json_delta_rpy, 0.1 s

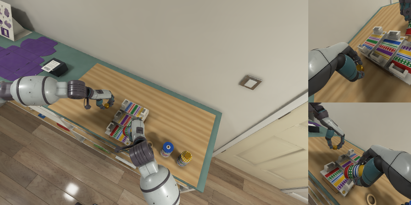R 575 -40 149, 16 31 -94, 92 30 26, 52, tips 21 21 153, 30 93 155, 5 93 155. L 666 208 107, 1 0 -100, -90 43 0, 24, tips 21 -35 153, 30 -80 155, 6 -80 155. Base. Camera 280 -222 944, 55 16 -82, 42 -90 10

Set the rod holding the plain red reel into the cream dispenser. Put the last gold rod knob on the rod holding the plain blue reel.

{"right": {"position": {"x": -0.3, "y": 8.4, "z": -3.8}, "rotation": {"roll": 3.6, "pitch": 0.8, "yaw": -0.9}, "grip": 0.31}, "left": {"grip": 0.08, "thumb": {"thumb_x": -0.3, "thumb_y": 1.1, "thumb_z": 0.2}}}
